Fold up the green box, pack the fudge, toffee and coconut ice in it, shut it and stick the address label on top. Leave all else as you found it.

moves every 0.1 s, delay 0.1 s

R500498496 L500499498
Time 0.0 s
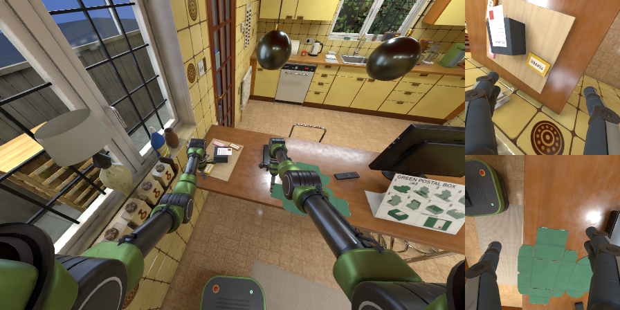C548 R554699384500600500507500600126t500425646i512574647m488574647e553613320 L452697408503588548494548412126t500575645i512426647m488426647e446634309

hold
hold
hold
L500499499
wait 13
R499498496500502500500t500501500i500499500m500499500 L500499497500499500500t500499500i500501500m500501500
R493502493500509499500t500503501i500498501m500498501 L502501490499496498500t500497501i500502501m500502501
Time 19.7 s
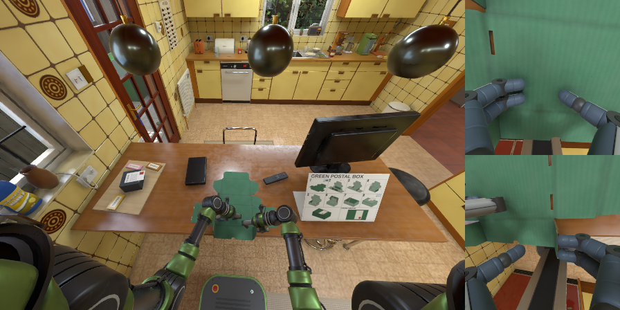C547 R521715319470595502595531495041t500467629i512526628m488526628e551659231 L490730337501600507600499494045t500531629i512469631m488469630e444659255

R473506501500500514500i500502502m500501502
R475509501501500513500i500504503m500503503
R477512501501500513500i500506503m500505503 Lt500507503m500498502
R479514501501500513500i500507503m500505501
R482517501501500513500i500506501m500504500
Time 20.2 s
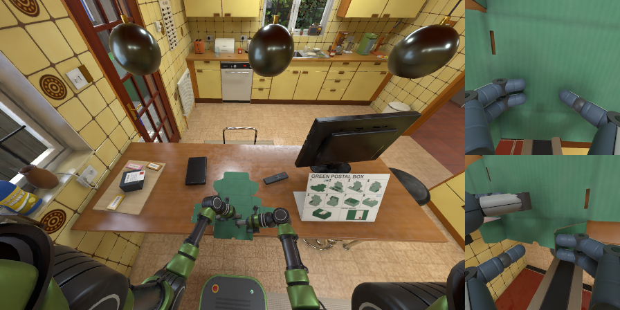C547 R510718319453588503588547495043t500467629i512527631m488528631e552659233 L490730337501600507600499494045t500531630i512469631m488470631e444659254

R485518502501500513500 Lm500497502
R490514501i500504500
hold
R498503500500501502500i500501500
R500501500 Lt500508502m500496502
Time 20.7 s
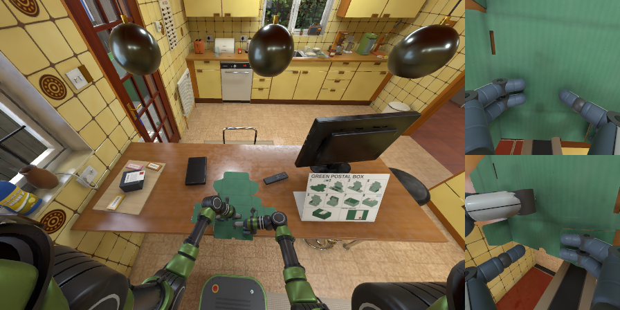C547 R505723320442581503581558496047t500467629i512533631m488531631e552659236 L490730337501600507600499494045t500531630i512469631m488470631e444659254

hold
Ri500499500
Ri500499500
Lt500508503
Ri500499500 Lm500495503
R500501501i500498500
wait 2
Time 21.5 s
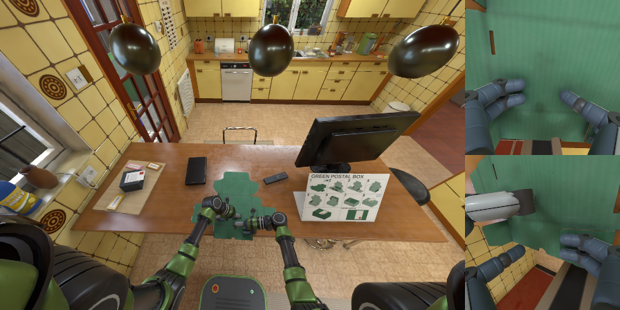C547 R505723320442581504581559495046t500467629i512532631m488531631e552659236 L490730337501600507600499494046t500532629i512469631m488470630e444659254

R500500500i500499499
Lm500495503
hold
hold
R512488500499499494500i500501500 Lt500508504m500494503
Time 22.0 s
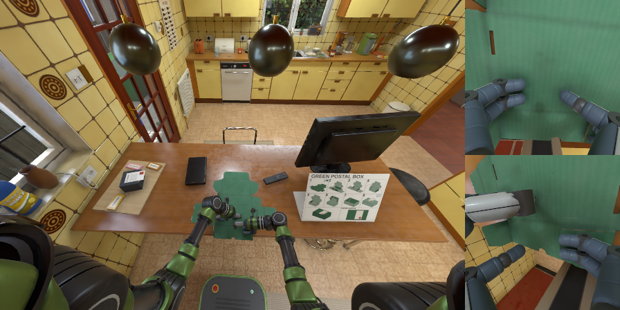C547 R505723320442581504581559495046t500467629i512530630m488531630e552659236 L490730337501600507600499494046t500532629i512469631m488470630e444659254

R525478500499499488500
R536478503499500481500m500501500
R540485507499500478500
R538494518499500479500 Lm500494503
R534500530499500481500 Lt500509503
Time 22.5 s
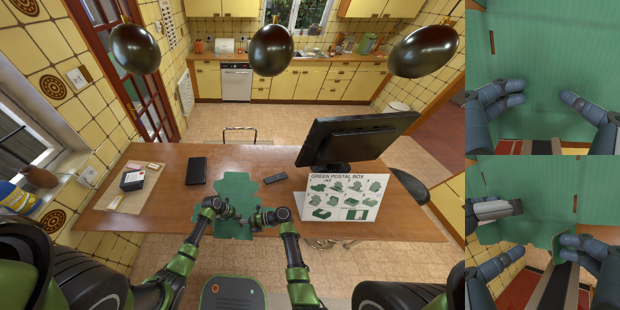C547 R516717321459591503591541495046t500467629i512531630m488531630e551659234 L490730337501600507600499494045t500532630i512469631m488469630e444659254

R528505543499500485500
R524507553499500488500
R521507560499500489500
R520507563499500490500 Lm500493503
R520508565500500490500
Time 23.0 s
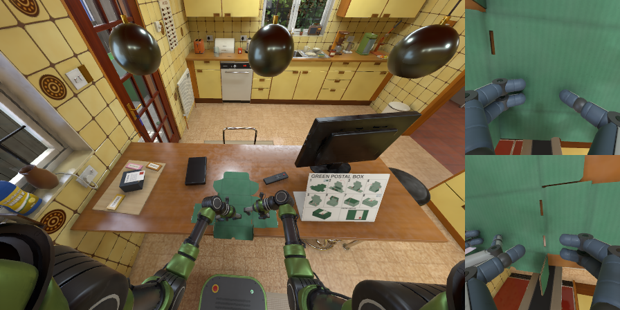C547 R527719340477597501597523495046t500467629i512531630m488531630e552659250 L490730337501600507600499494046t500532630i512469631m488469630e444659254

R521510564500500490500
R520517554500500491500
R519524540500500492500
R513526522
R506522510
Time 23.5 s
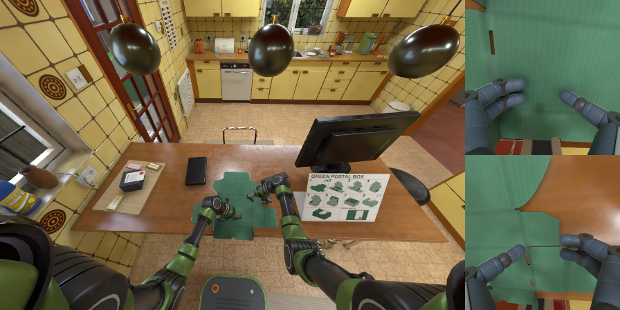C547 R536726362490599500599510495046t500467629i512531630m488531630e554652276 L490730337501600507600499494046t500532630i512469631m488469630e444659254

R501515503 Lm500493504
R497507501
R493503500
R489501500
R490499499500500501500i500500501m500499501
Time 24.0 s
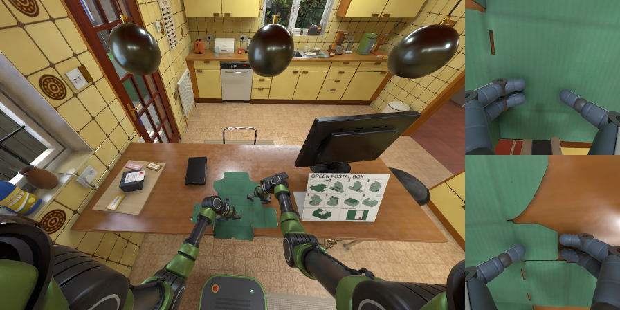C547 R535731364491600500599509495047t500467629i512531630m488532630e554650281 L490730337501600507600499494047t500533630i512469631m488469631e444659254

R493496499500500502500 L499508498500500501500
R495490499500500504500
R494484499500500506500i500497500
R491477499500500508500i500496499m500496499 Lm500493503
R487472500501500510500i500495499m500495499
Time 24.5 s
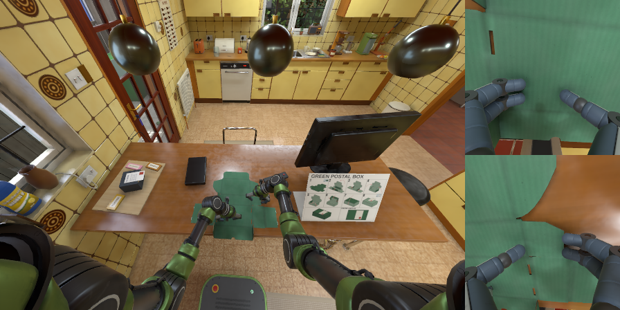C547 R533727364487599501599513495050t500467629i512535632m488535632e553650280 L490730337501600507600500494047t500533630i512469631m488469631e443659254

R481471500501500512500i500493498m500493498
R476474500501500513500i500492498m500492498
R472480499502500513500i500491498m500491498
R469488499504499513500m500491499 Lm500495503
R468496499505499513500i500494500m500493500 Lt500507503
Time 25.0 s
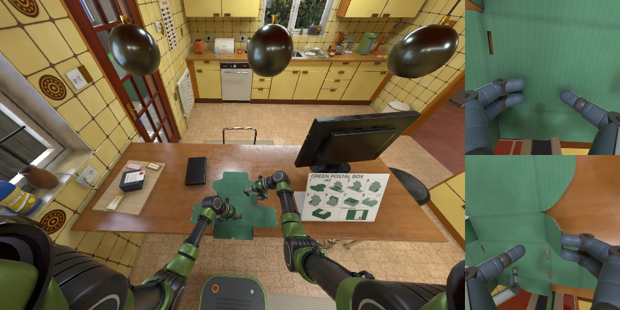C547 R526716365473596503596528495046t500467629i512530629m488531629e553651278 L490730337501600507600500495048t500533630i512469631m488467631e443659254

R469502499506499513500 Lm500496503
R472507498506500513500i500501502m500501503 L499508498
R474510498507499513500i500504503m500505504
R476512498507499513500i500505502m500507504
R478513499507499513500i500505501m500506502 Lt500505503m500496503
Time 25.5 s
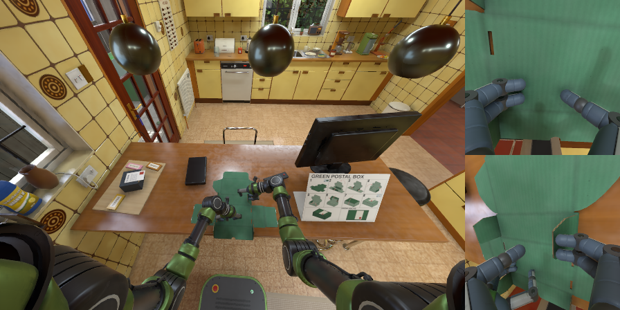C547 R514717365457590510590544499042t500467629i512527630m488526630e553652276 L490730337501600507600499494048t500534630i512469631m488468631e444659254

R481516499507499513500
R485517499507499512500m500504501
R490513500505499509500
R495507500 Lm500497503
Lt500505503
